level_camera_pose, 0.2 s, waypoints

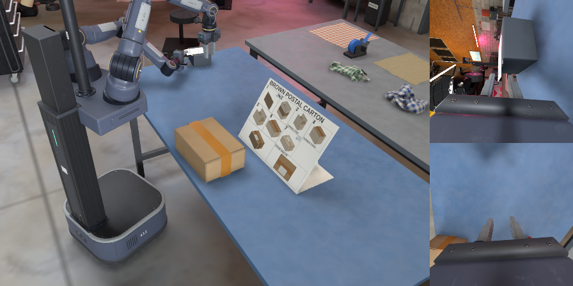R -21 840 1801, 0 100 0, 66 0 75, 36. L -163 1009 2148, 36 9 93, -3 100 -8, 28. Base. Camera 1083, 0 61 79, 100 -1 0
R495710700500600500566500575036 L459752787536509593497600492028 B500500500

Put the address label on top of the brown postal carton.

L460753789537511592496599490028
